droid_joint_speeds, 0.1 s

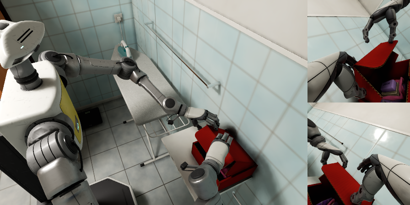R joints 14 62 -25 98 -71 11 131, 658 -288 264, 55 34 -77, 65 40 64, 77, tips 11 4 134, 25 97 135, 7 97 135, -11 98 132. L joints 63 24 -87 75 -41 -24 119, 715 -150 201, 46 -45 -77, -55 54 -64, 62, tips 12 -12 134, 25 -89 135, 7 -90 135, -11 -90 131. Torso joints 896. Base. Camera 262 -620 999, 24 67 -70, 92 -39 -6

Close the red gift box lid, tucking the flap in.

[0.01, -0.15, 0.01, -0.12, 0.03, 0.05, -0.16, 0.26, 0.000, 0.000, 0.000, 0.000, 0.000, 0.000, 0.000, 0.000, 0.000, 0.000, 0.000, 0.000, 0.00, 0.00, 0.00, 0.00, 0.00, 0.00, 0.00, 0.41, 0.000, 0.000, 0.000, 0.000, 0.000, 0.000, 0.000, 0.000, 0.000, 0.000, 0.000, 0.000, 0.000, 0.000, 0.000, 0.00]
